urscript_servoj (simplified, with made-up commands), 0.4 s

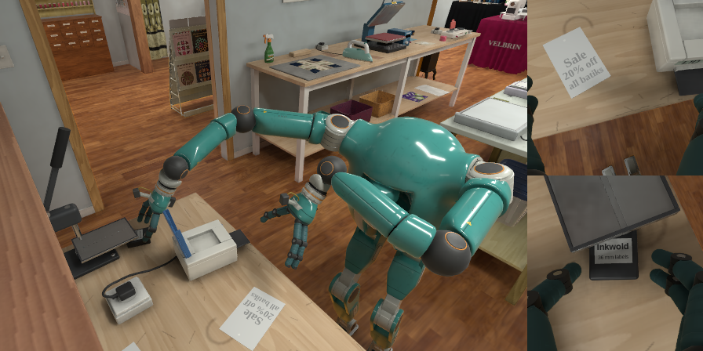R joints 102 79 -91 67 -98 54 -44, 679 -524 922, 47 -25 -85, -45 -89 1, 74, tips 0 -45 146, 12 46 147, -12 46 147. L joints 107 27 -60 103 -126 91 -22, 520 -116 1020, 58 -26 -78, -42 -91 -1, 126, tips 0 90 136, 12 -88 138, -12 -88 138. Torso joints 425. Camera 1009 296 1648, -61 -57 -55, -68 73 0
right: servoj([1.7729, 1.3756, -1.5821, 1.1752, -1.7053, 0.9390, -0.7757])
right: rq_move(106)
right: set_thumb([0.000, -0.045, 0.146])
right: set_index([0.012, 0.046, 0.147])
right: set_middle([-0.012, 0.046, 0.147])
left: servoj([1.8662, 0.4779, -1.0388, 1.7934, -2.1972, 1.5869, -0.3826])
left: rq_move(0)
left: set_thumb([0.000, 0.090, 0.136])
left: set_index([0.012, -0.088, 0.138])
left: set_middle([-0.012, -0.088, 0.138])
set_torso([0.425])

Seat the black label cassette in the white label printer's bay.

right: servoj([1.7365, 1.3259, -1.5777, 1.0916, -1.6876, 0.9028, -0.8132])
right: rq_move(155)
right: set_thumb([0.000, -0.036, 0.146])
right: set_index([0.012, 0.027, 0.147])
right: set_middle([-0.012, 0.027, 0.147])
